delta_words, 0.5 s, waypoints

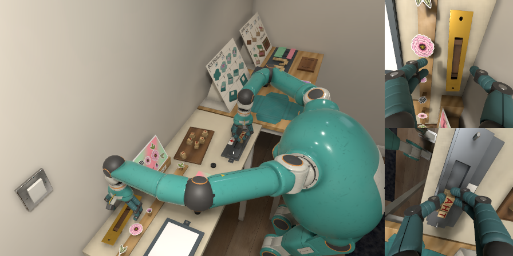R 211 935 1089, -1 100 0, -100 -1 3, 10, tips 0 -14 145, 12 11 146, -12 15 147. L -275 901 652, -4 100 1, -95 -4 32, 82, tips 0 50 145, 12 -49 147, -12 -49 147. Base. Camera 976, -2 62 78, 100 3 0

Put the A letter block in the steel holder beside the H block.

R down 1 close 1t500501500i500500500m500499500 L open 1t500501500i500500499m500500499 B500500500
